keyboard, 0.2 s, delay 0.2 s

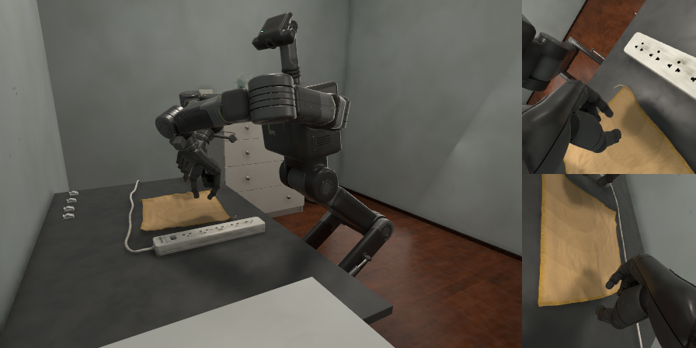R -256 303 1064, -30 95 7, -29 -2 -96, 18, tips 15 24 125, 15 70 125, 6 44 74, -10 40 66, -21 39 59. L -166 293 844, -20 98 7, -95 -17 -25, 11, tips 15 -28 125, 15 -65 126, 6 -44 74, -10 -40 66, -21 -39 60. Camera 1118, 0 26 96, 100 0 0

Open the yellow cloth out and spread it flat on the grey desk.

-
